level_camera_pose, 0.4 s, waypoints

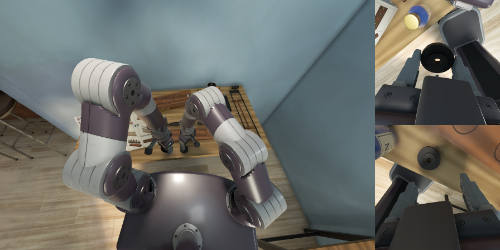R 2 779 369, 1 100 -1, 70 0 71, 78. L -111 653 287, 1 100 1, 75 0 -66, 57. Base. Camera 886, 0 84 54, 100 0 0
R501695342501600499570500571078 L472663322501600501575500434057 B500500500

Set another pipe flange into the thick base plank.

R494698343500600500566500575078 L467660319500600500575500434045
